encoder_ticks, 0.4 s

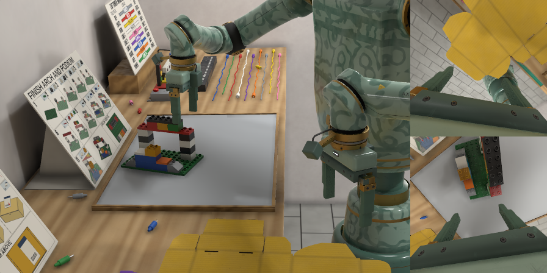R joints 40 49 -37 116 113 -138 144, 413 -284 172, 3 -1 -100, -71 -70 -1, 88. L joints 44 75 -54 133 105 -106 88, 318 320 168, 0 0 -100, -1 -100 0, 110. Torso joints 386. Base. Camera 905 1207 736, -32 -87 -37, -93 36 -6
2502,2602,1630,3370,3331,475,3683,88,2545,2904,1432,3565,3246,839,3045,110,386,0,0,2048

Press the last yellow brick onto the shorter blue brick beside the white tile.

2643,2700,1463,3557,3433,543,3859,110,2544,2902,1432,3563,3244,839,3045,110,387,0,0,2048
